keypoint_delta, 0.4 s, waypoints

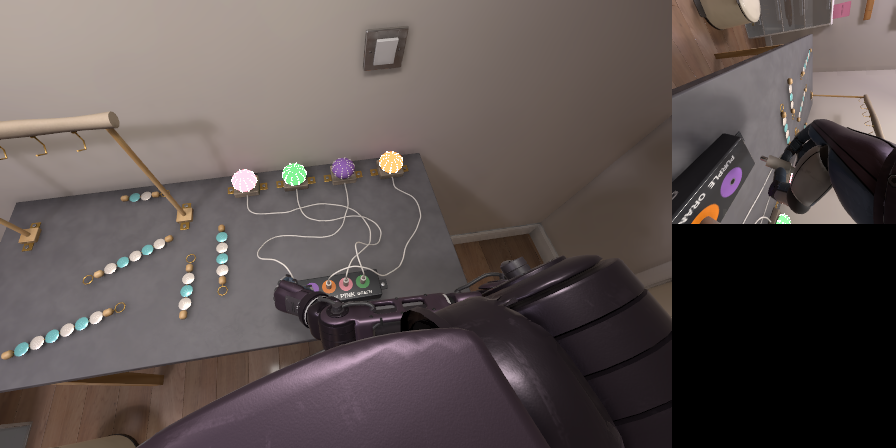R -87 645 196, 2 72 70, -100 5 -2, 2, tips 15 27 90, 15 47 92, 5 37 53, -8 36 47, -18 35 43. Base. Head -24 62. Camera 1532, 0 88 48, 100 0 0

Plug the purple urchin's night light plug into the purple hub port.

R522521495503455536512452540t501507497i501494497m500500500r500500500l500500500 B500500500
